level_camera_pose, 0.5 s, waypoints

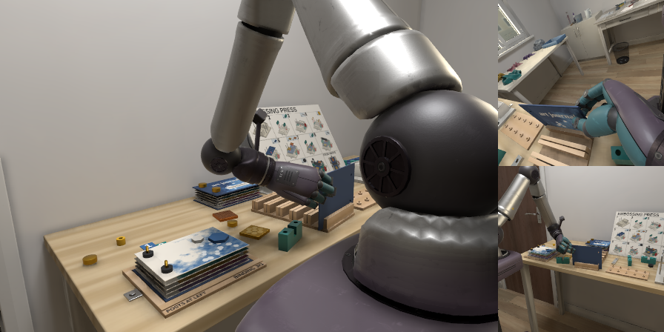R 152 195 662, 57 50 65, 75 0 -66, 4, tips 15 38 125, 23 57 125, 6 56 125, -10 40 66, -22 39 59. Base. Camera 298, -1 21 98, 100 3 0
R538549416557550565575500434004t500500500i500500500m500500500r500500500l500500500 B500500500

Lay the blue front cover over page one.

R538549416557550565575500434000t502522492i498489497m499490496r500500498l501500498
